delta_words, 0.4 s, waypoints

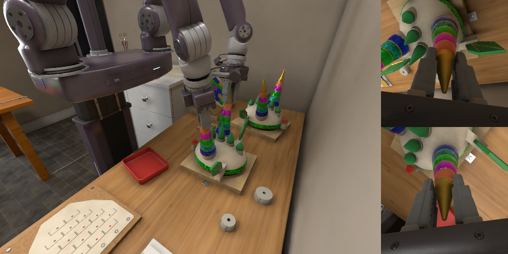R 34 252 452, 14 96 23, 25 19 -95, 24. L 136 254 617, -14 97 -22, 89 22 40, 23. Base. Camera 1251, -1 51 86, 100 3 0

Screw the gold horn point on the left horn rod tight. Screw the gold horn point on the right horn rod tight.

R left 1 ccw 1 open 24 L near 1 tipaway 0 open 28 B500500500
